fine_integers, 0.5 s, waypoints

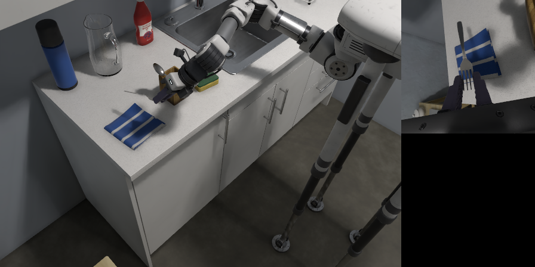R 562 546 137, 49 47 -73, 8 -86 -50, 20. Camera -77 1026 909, 44 -47 -77, -71 -71 2
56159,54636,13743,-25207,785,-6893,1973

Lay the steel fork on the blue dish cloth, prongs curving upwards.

56706,58651,7659,-26018,-5910,-9437,0
